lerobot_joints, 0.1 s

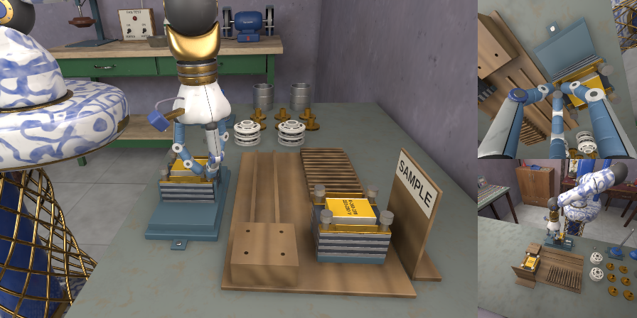R joints -36 64 -72 120 75 63 164, 439 -115 94, 1 1 -100, -50 86 0, 14, tips 0 -15 147, 14 7 147, -13 8 146. Torso joints 576. Base. Camera 541 -579 355, -9 88 -47, 100 8 -3
{"j1.pos": -36.5, "j2.pos": 63.7, "j3.pos": -71.6, "j4.pos": 119.7, "j5.pos": 74.7, "j6.pos": 62.6, "j7.pos": 164.5, "grip.pos": 10, "thumb_x.pos": 0.0, "thumb_y.pos": -14.6, "thumb_z.pos": 146.5, "index_x.pos": 13.7, "index_y.pos": 7.0, "index_z.pos": 146.8, "middle_x.pos": -12.6, "middle_y.pos": 8.1, "middle_z.pos": 146.4, "t1.pos": 576.2, "forward.pos": 0.0, "left.pos": 0.0, "turn_left.pos": 0.0}

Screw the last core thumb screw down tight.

{"j1.pos": -36.5, "j2.pos": 63.8, "j3.pos": -71.6, "j4.pos": 119.8, "j5.pos": 74.7, "j6.pos": 62.6, "j7.pos": 165.2, "grip.pos": 12, "thumb_x.pos": 0.0, "thumb_y.pos": -17.1, "thumb_z.pos": 146.5, "index_x.pos": 15.2, "index_y.pos": 8.1, "index_z.pos": 146.8, "middle_x.pos": -14.6, "middle_y.pos": 9.1, "middle_z.pos": 146.4, "t1.pos": 576.2, "forward.pos": -0.1, "left.pos": -0.1, "turn_left.pos": 0.0}
